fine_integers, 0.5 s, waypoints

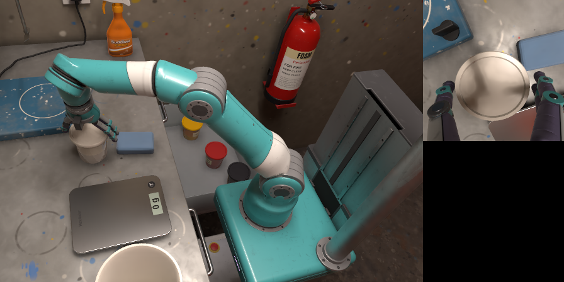R 481 -236 573, -7 -20 -98, -94 34 0, 106, tips 0 -63 122, 10 61 123, -10 61 123. Camera 454 404 1288, -28 -59 -76, -95 29 13
48119,-23645,57323,16991,-24253,1803,10590,0,-6259,12243,967,6146,12341,-967,6146,12341

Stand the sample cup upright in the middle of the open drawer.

48130,-23637,57336,16995,-24251,1803,7728,0,-5147,12409,967,4942,12371,-967,4950,12370
